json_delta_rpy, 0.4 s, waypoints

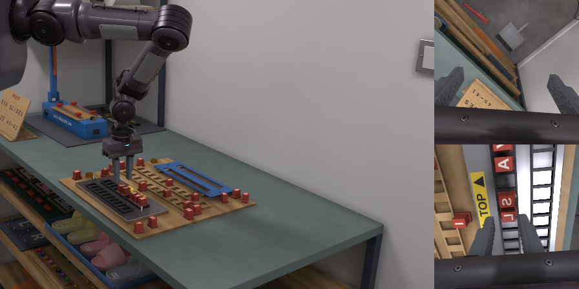R 233 -360 73, 0 -1 -100, -72 69 -1, 31. L 442 319 364, 0 0 -100, 0 100 0, 110. Base. Camera -1255 -801 683, 95 10 -31, 13 -99 5

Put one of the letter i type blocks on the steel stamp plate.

{"right": {"position": {"x": 57.6, "y": -42.0, "z": -0.3}, "rotation": {"roll": 0.1, "pitch": 0.1, "yaw": -1.5}}, "left": {"position": {"x": 0.6, "y": -0.3, "z": -0.2}, "rotation": {"roll": 0.0, "pitch": -0.1, "yaw": 0.0}}, "base": {"forward": -0.1, "left": 0.1, "turn_left": 0.0}}
